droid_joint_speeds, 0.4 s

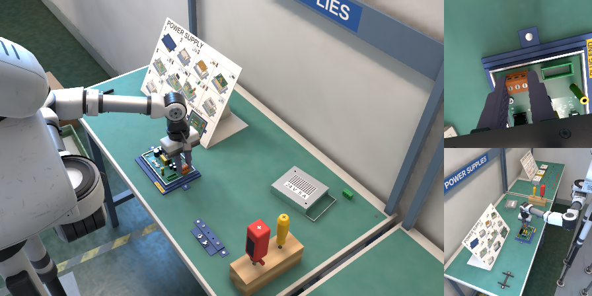R joints -94 94 100 115 84 76 65, 596 243 46, 2 -12 -99, -100 -10 0, 22. Torso joints 671. Base. Camera 211 -682 1094, 35 62 -70, 87 -49 0

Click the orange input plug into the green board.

[0.02, -0.02, 0.04, -0.02, 0.02, -0.01, -0.02, 1.00, -0.001, 0.000, 0.000, 0.000]
